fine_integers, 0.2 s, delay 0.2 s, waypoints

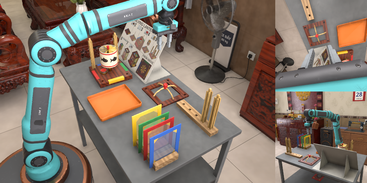R 696 -316 320, 0 1 -100, -94 34 0, 43. Base. Camera -209 -936 918, 58 51 -63, 65 -76 -1
69576,-31607,32017,-18063,25673,80,4252,0,0,0

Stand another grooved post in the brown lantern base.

68689,-37900,32151,-17624,26037,40,4252,9,-11,1
